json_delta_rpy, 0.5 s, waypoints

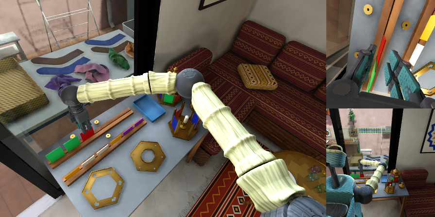R 854 -8 138, -1 -1 -100, -99 -13 1, 29. Base. Camera 278 83 948, 42 -48 -77, -63 -76 13

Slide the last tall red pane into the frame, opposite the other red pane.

{"arm": {"position": {"x": -0.4, "y": -1.7, "z": -39.7}, "rotation": {"roll": 0.1, "pitch": -0.1, "yaw": 0.0}}}
